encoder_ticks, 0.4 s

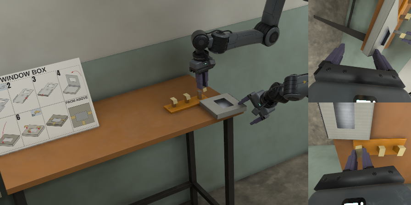R joints 6 8 -4 98 31 -105 57, 453 -305 881, 0 0 -100, 100 10 0, 19. L joints 37 23 -89 84 -19 -11 -52, 366 -106 798, 13 -74 -66, 11 -66 75, 86. Torso joints 523. Base. Camera 1454 1162 1709, -41 -79 -45, -86 50 -9
2113,2134,2006,3163,2401,848,2698,19,2470,2305,1034,3005,1836,1928,1453,86,523,0,0,2048

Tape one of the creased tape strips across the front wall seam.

2028,2103,1977,3239,2274,872,2473,15,2470,2303,1033,3004,1833,1924,1455,86,523,0,0,2048
